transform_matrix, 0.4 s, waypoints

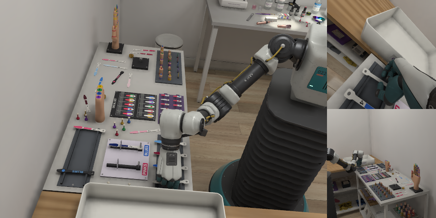R 584 -400 12, -14 -7 -99, 89 44 -15, 6, tips 18 32 106, 18 62 108, 7 43 74, -10 40 66, -22 39 60. Base. Camera 1242 -270 854, -75 -22 -63, -36 93 11
matrix: -0.441 0.887 -0.138 0.584 0.898 0.435 -0.068 -0.400 0.000 -0.154 -0.988 0.012; gripper: 0.006; thumb: 0.018 0.032 0.106; index: 0.018 0.062 0.108; middle: 0.007 0.043 0.074; ring: -0.010 0.040 0.066; little: -0.022 0.039 0.060
base: 0.000 0.000 0.000

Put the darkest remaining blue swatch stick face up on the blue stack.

matrix: -0.445 0.876 -0.184 0.583 0.896 0.435 -0.095 -0.400 -0.003 -0.207 -0.978 0.002; gripper: 0.000; thumb: 0.018 0.037 0.106; index: 0.018 0.057 0.108; middle: 0.007 0.044 0.074; little: -0.021 0.039 0.059
